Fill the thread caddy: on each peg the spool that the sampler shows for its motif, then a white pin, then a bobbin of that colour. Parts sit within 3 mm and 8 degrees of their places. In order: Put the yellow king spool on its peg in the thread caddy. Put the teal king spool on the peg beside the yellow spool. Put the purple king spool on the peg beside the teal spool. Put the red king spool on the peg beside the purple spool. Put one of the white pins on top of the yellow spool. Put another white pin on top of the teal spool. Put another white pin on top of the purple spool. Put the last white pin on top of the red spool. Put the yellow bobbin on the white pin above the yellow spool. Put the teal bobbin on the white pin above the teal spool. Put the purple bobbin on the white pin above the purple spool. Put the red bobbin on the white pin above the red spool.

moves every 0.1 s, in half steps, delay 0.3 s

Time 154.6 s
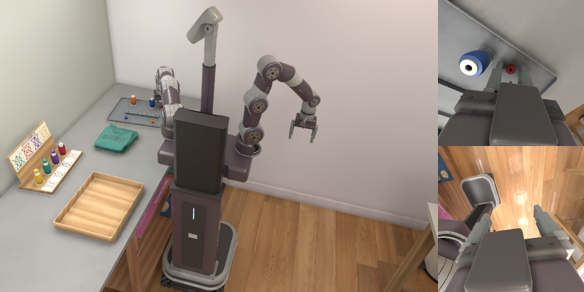C539 R616763600499600499597500477094e562665590 L426826754495598521597500524036e443733685

hold
hold
hold
hold
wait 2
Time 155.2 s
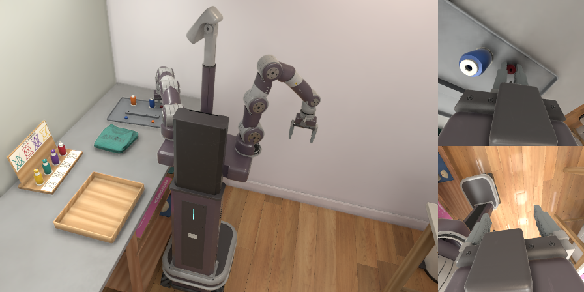C539 R616763600499600499597500477094e562665590 L426826754495598521597500524019e443733685

L499472498500500500504
L498444496
L490418485500496500500
L477406471499492498500
L462408455499488498500
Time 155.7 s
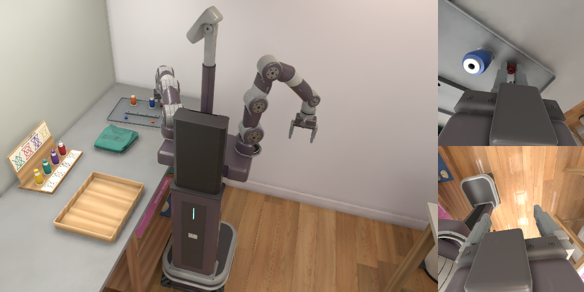C539 R616763600499600499597500477094e562665590 L425820754495598521597500524019e443729685

L449422439499484498500
L437442427499482498500
L431458419497480499500
L427472417498478501500
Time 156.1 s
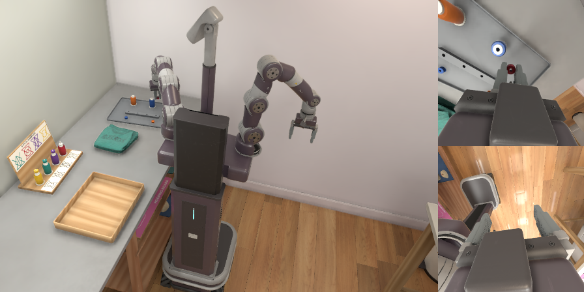C539 R617763600499600499597500477094e562665590 L418802746494597521595499532019e440711677

L425484413498476501500
L424492411498476501500
L424496411498476501500
L424498411498476501500
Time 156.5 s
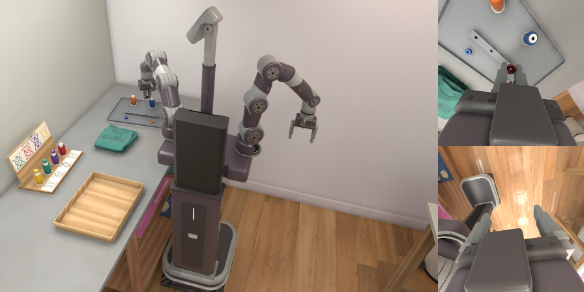C539 R616763600499600499597500477094e562665590 L403796729491598520589499546019e433700666

L424500411498476501500
L424500411498476501500
L424498411498474501500
L424500411498474501500
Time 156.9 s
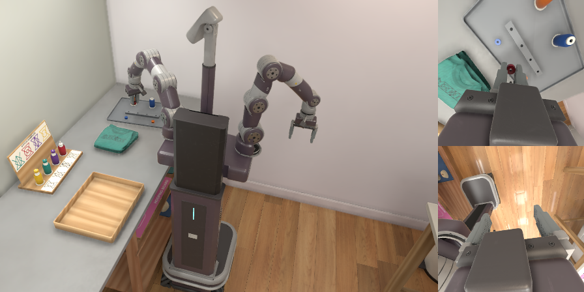C539 R616763600499600499597500477094e562665590 L387796710488598518579499561019e426696657

L424500411498476501500
L424500411498476501500
L424498411498476501500
L424498411498476501500
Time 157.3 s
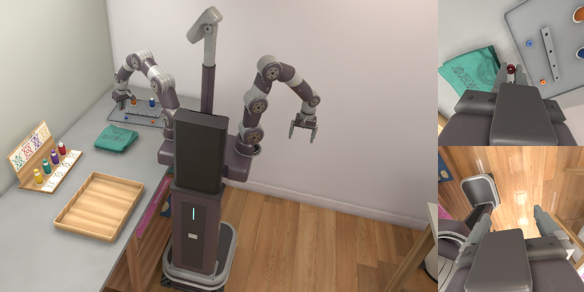C539 R616763600499600499597500477094e562665590 L371796692485598515567499574019e418695648

L426500411498476501500
L426500411499476503500
L424500411499476503500
L424498411498476501500
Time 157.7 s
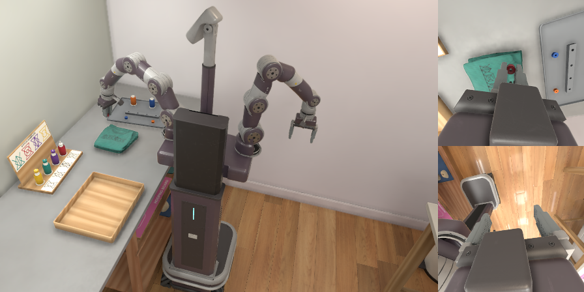C539 R616763600499600499597500477094e562665590 L355796673483598512554499584019e411696640

L426498411498474501500
L426498411498474501500
L424500411498476501500
L424500411499476503500
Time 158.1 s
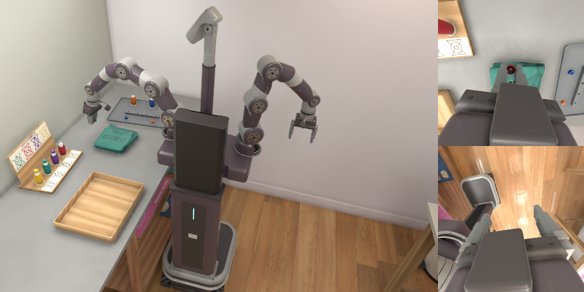C539 R616763600499600499597500477094e562665590 L339796655481598508538500593019e403699631

L427502412499476503500
L428502414498476501500
L430502418498478501500
L445504432501482502500
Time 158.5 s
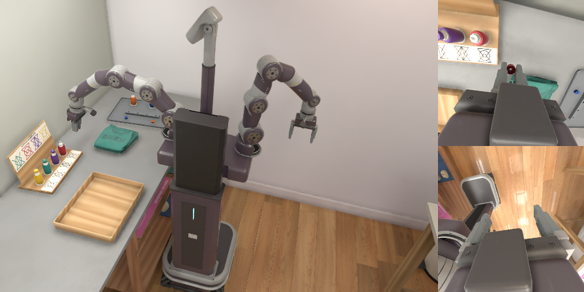C539 R616763600499600499597500477094e562665590 L325796638480598505523500597019e396704625

L462506452501486502500
L481504474
hold
hold
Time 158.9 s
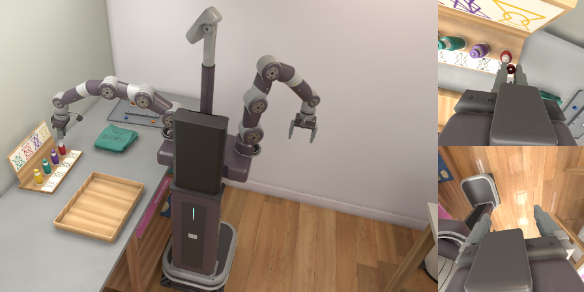C539 R616763600500600500597500477094e562665590 L311797622479598502508499600019e387717616

hold
hold
hold
L504498503
hold
